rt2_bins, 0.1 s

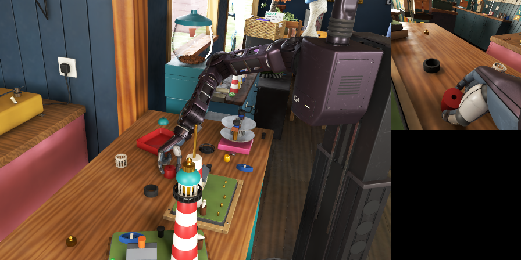R 489 -114 21, 0 47 -88, 100 1 0, 22, tips 13 15 105, 13 63 105, 5 36 62, -8 34 55, -18 33 50. Base. Camera 668 855 652, -23 -87 -44, -97 23 5

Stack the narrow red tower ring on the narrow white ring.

0 128 128 128 128 128 128 237 128 132 127 129 125 127 128 128 128 128 128 128 128 128 128 128 128 128
